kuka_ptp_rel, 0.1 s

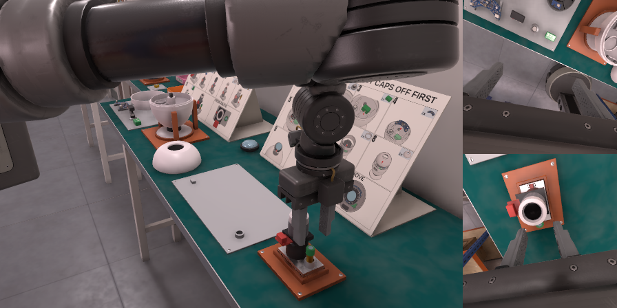R joints 105 54 -121 111 -70 2 67, 466 -392 916, 0 0 -100, 98 -20 0, 42. L joints -51 132 41 88 -72 25 124, 530 481 1053, 0 0 -100, 0 -100 0, 110. Torso joints 747. Camera 47 -710 1315, 56 70 -45, 78 -63 -2

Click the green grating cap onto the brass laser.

R: PTP_REL {A1 4.01, A2 -0.22, A3 -0.99, A4 1.78, A5 -1.05, A6 2.51, A7 1.56}
L: PTP_REL {A1 -0.05, A2 -0.02, A3 -0.01, A4 -0.02, A5 0.04, A6 -0.02, A7 -0.01}
